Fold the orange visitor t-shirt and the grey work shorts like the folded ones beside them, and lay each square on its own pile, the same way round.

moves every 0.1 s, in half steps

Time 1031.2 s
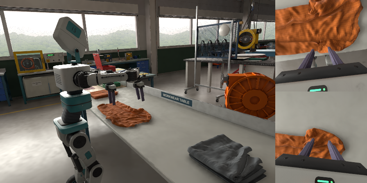C514 R498616633512599506552499414060e482545552 L434617617501600499553498415060e396558681

R501500496 B500500515
L502500499
R503500497
L500500498
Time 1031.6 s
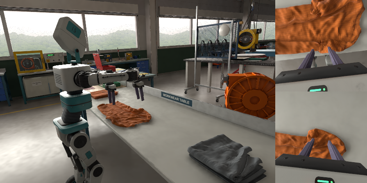C514 R498616634512599507553499415060e483545555 L434617618501600499554498416060e394558682

hold
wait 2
R500500498 L500500500500502500500
R500498498500502500500 L502500499500504500500
R503498497500504500500 L502502499500508500500
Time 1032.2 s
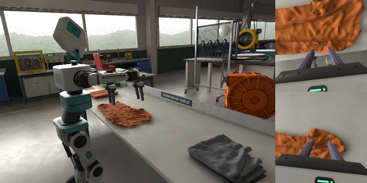C514 R498616634512599507552499415060e483545555 L434617618501600499552498415060e394558682

R506498493500504502500 L502504499500512500500
R507498489500506502500 L505504497500516500500
R507496487500508502500 L505504495500518500500
R509494486501510502500 L505506495500522500500
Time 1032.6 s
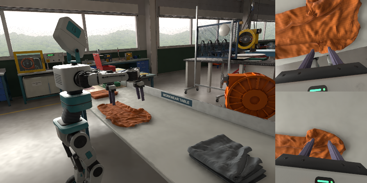C514 R499615632512599506548500413060e483545553 L435618617501600499543499410060e394558681

R510494482501510502500 L507508496500526500500
R512496476500512502500 L510508494500530500500
R515494471500514502500 L510508494502532500500
R517494469500514502500 L508510494502534500500
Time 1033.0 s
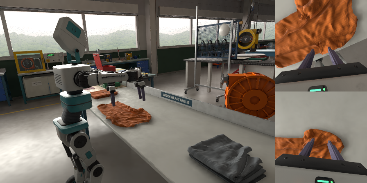C514 R502614627510599505540501408060e483545549 L437619616500600499522499402060e396558679

R518494467501514502500 L508512494500534500500
R518496465501514504500 L508512494500534500500
R519496463499514504500 L507512496500534500500
R519498461500514502500 L507512496500534500500
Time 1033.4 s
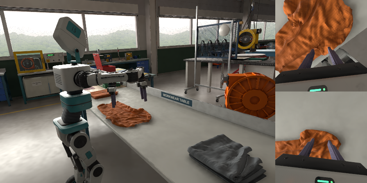C514 R506613619508600505530502405060e484545543 L439622615500600499495499400060e397559677

R522498460500512502500 L507514496500534500500
R522498458499512504500 L507514496500534500500
R520498457499514504500 L505514497500534500500
R520498457500514502500 L505514497500534498500
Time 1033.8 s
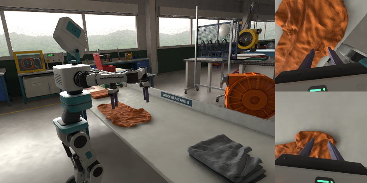C514 R511612610507600504520502402060e483545536 L440625614500600499469499405060e397560676

R523498456501516502500 L505514497500532498500
R524500450501522504500 L505514497502532500500
R526500442499526504500 L504514499502530500500e503498495
R530500433497530503500 L502514499500528500500e503496497
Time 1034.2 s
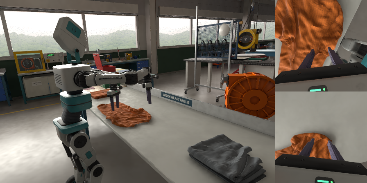C514 R516612599505600503504503400060e482545528 L441628613500600500447500415060e398560675

R532500423497534503500 L503512497500528500500
R534500417499534504500 L505514497500530500500
R534500417499534504500 L504516499500530500500
R530500425499534504500 L502518499500528500500
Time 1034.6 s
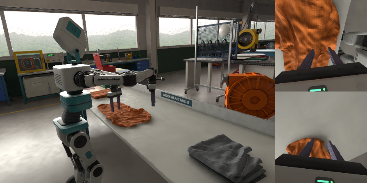C514 R523612582502600501479502402060e480546518 L442631613500600500430500429060e398560674

R523500438499532504500 L502522499500528500500
R517500455498530501500 L500524498500526500500
R511500472498526501500 L500524500500522500500
R505500487500518502500 L502526500498514500500
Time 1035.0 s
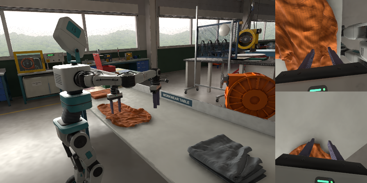C514 R527612571500600500457500410060e478546514 L442636613500600500417500444060e398562673

L502532500
R500500500498502500500 L500534500500502500500
L500530500
R500500502500500500500 L500522500
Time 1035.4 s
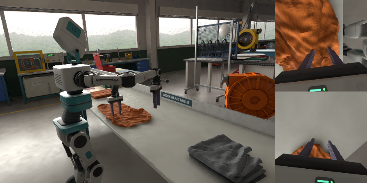C514 R528612571500600500453500411060e478546514 L442643613500600500415500447060e398566672

L498514500
hold
L500502500
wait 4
L500502500
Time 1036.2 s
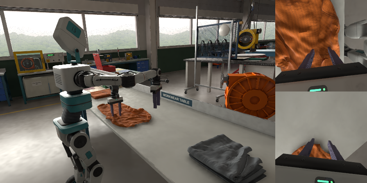C514 R528612571500600500454500411060e478546514 L442645612500600500415500447060e398567672

L500504500
L500506500
L500506500
L500506500
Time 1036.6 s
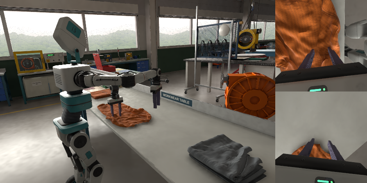C514 R528612571500600500454500411060e478546514 L442646613500600500415500447060e397568672

L500506500
L500506500
L500506500
L500506500
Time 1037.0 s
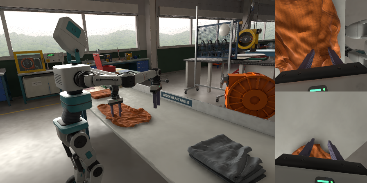C514 R528612571500600500454500411060e478546514 L442647612500600500415499447060e397568672

L500506500
L500506500500500498497
L500506500500500498492
L498506500
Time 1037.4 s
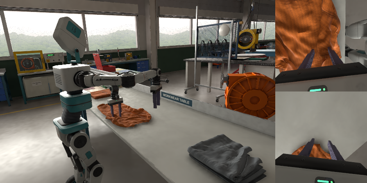C514 R528612571500600500454500411060e478546514 L442648612500600500415500447060e397568672

L496506499500500500490
L495506497
L496504499502498499491
L494506499
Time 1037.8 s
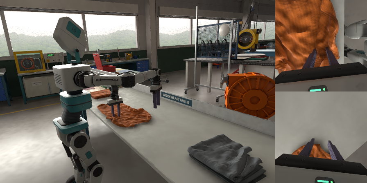C514 R528612571500600500454500411060e478546514 L441648612500600499415499447041e397569672

L496506499500500498496
L494506499500500500500
L494506499502500500495
L494506499
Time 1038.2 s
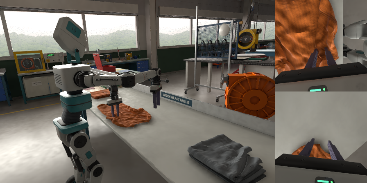C514 R528612571500600500454500411060e478546514 L440648611499600500415499447032e397569672

L496506499500500498495
L494508499
L494508499500500500495
L493506496
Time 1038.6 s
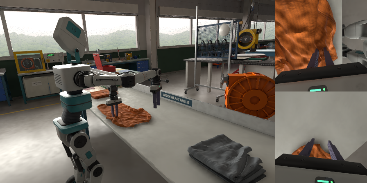C514 R527612571500600500454500411060e478546514 L439648610500600499415500447022e397569672

L494506499502500500495
L494508499
L494508499500500498495
L493508496
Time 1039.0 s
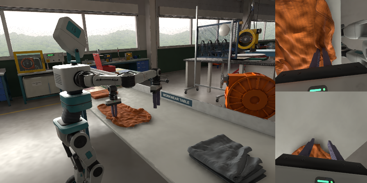C514 R527612571500600500454500411060e478546514 L438648610500600500415500447012e397569672

L494506499500500500494
L493506496500500500494
L494508499
L494508499
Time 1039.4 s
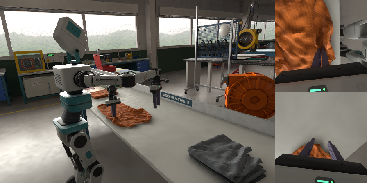C514 R528612571500600500454500411060e478546514 L437648609501600500415500447005e397569672

L494506499
hold
hold
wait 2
L498502500
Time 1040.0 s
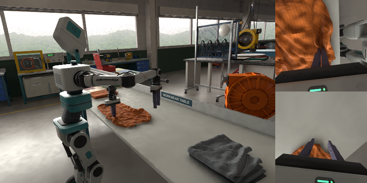C514 R528612571500600500454500411060e478546514 L437648609501600500415500447005e397569672

L500496500
L500488500501500502500
L500480500
L502476499
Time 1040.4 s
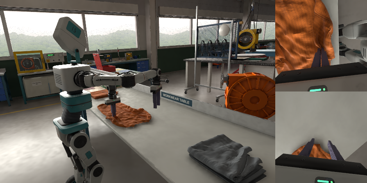C514 R528612571500600500454500411060e478546514 L437644609500600500415500447004e397568672

L502474499500498500500
L502474499
L502476499
L500482498
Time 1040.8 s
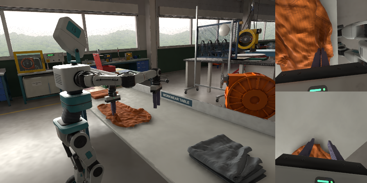C514 R528612571500600500454500411060e478546514 L438639609500600500416500446004e398566672

L500488498
L500494500
hold
hold
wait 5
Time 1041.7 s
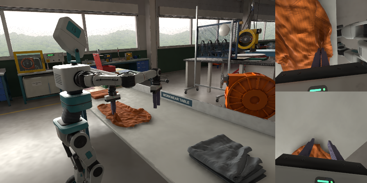C514 R528612571500600500454500411060e478546514 L437638609500600500416500446004e398565672

L502496499
L502492499500502500500
L503488497500504500500
L504482493500504498500
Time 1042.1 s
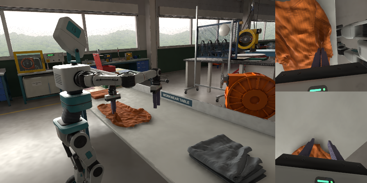C514 R528612571500600500454500411060e478546514 L438636608500600500415500448004e399564672

L506474491499506498500
L509470490499508498500
L513466489499508496500
L515462487497510495500
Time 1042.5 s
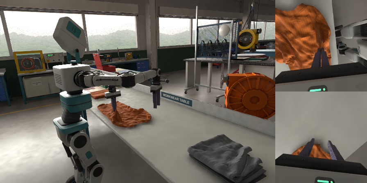C514 R528612571500600500454500411060e478546514 L440629606503600499412502453004e400561671

L518458486497512495500
L522458485499512494500
L526458486500514492500
L530458486500518490500
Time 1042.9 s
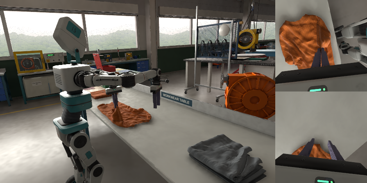C514 R528612571500600500454500411060e478546514 L445620603508600498408506462004e402556669

L540458489501520488500
L544460490501520488500
L546466494501518488500
L546476498501518488500
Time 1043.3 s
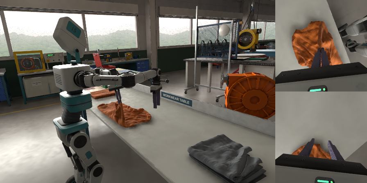C514 R528612571500600500454500411060e478546514 L455612601516599497404515476004e403551666

L545488502501520488500e503486495
L546500505503520488500
L547514509503520486500
L546524513503520486500
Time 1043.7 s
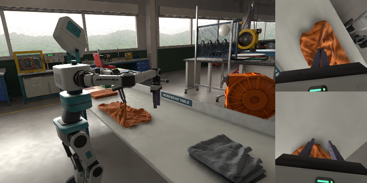C514 R528612571500600500454500411060e478545514 L465613602524597496403524492004e404550665

L548530515503518486500
L546532515503518486500
L541536516503520486500
L538536515503518486500
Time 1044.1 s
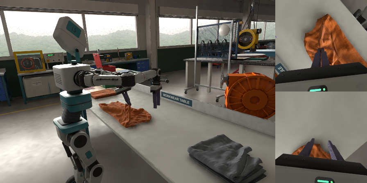C514 R528612571500600500454500411060e478545514 L475620606533594494406533506004e403554666

L534538514505514489500
L528538511506510491500
L524538510504508491500
L522538509504508491500
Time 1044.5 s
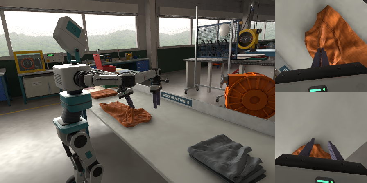C514 R528612571500600500454500411060e478545514 L481629608539592495409539515004e403558665

L518536510504506493500
L513532505503506495500
L511526505503504497500
L507520504503504497500
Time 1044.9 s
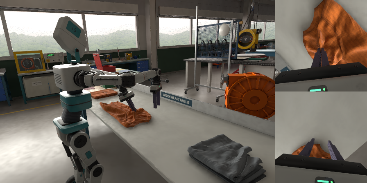C514 R528612571500600500454500411060e478545514 L484635610542591496411542520004e402562664

L505514503
L503510503500502498500
hold
hold
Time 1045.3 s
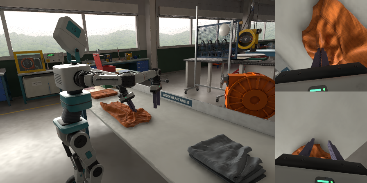C514 R528612571500600500454500411060e478545514 L484637610543590495412543521004e402564664

hold
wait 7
L496496499500498500500
L492492498500498502500
L486486497497496503500e503486505
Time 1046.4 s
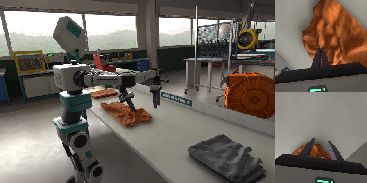C514 R528612571500600500454500411060e478545514 L484636610542591496412542520004e402563665

L479480495497494505500
L471474491496494507500
L465466490496492509500
L460464488495490511500
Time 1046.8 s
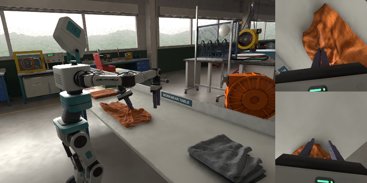C514 R528612571500600500454500411060e478546514 L478630608538592495409538514004e402559667

L456462486495488513500
L456464486495488513500
L456464486493490513500
L455464483493490513500
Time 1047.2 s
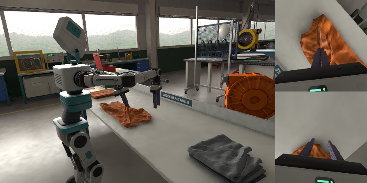C514 R528612571500600500454500411060e478546514 L468622605530595494405530505004e402556669

L453466483494492515500
L453466481496492518500
L453466481496492518500
L454468479494492517500e503484497
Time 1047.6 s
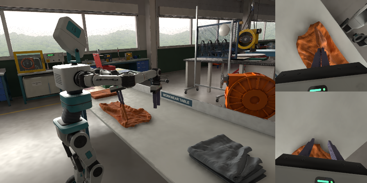C514 R528612571500600500454500411060e478546514 L458614601519598492402519497004e402553668

L452470478494492517500e503484497
L452472478496494518500
L452474476496494518500
L454478477496494516500
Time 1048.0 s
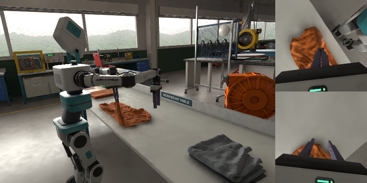C514 R528612571500600500454500411060e478546514 L447608596507599488401506492004e403550667

L458480478496494516500
L463486481497496514500
L471490485496496509500
L480494489499498506500
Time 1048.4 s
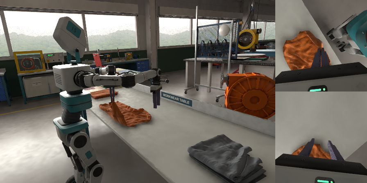C514 R528612571500600500454500411060e478546514 L439605592499599486401497488004e403550666

L487496493499498504500
hold
hold
hold
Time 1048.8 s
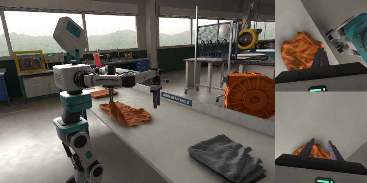C514 R528612571500600500454500411060e478546514 L437604591497599485401495487004e403550666

hold
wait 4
L503500503
L507502506500502498500
L510506509503504497500
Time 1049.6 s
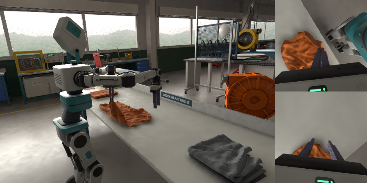C514 R528612571500600500454500411060e478546514 L438604592498599486401496488004e403550666

L516508510505504495500
L522510513506504493500
L526514519506506491500
L531518524507506487500
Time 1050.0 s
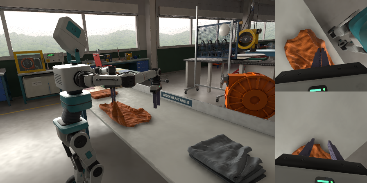C514 R528612571500600500454500411060e478546514 L443607595502599490400501491004e403550666

L535520525508508485500
L535522525508508485500
L535524525507508487500
L535526525507508487500
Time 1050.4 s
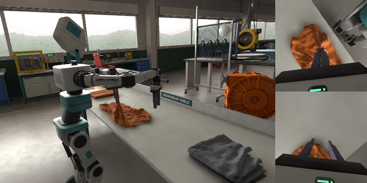C514 R528612571500600500454500411060e478546514 L450611600512599495401512498004e403551667

L535526525509510488500
L535528525507510487500
L533530524507510489500e496500509
Re502496500 L531532524507510489500e499502504
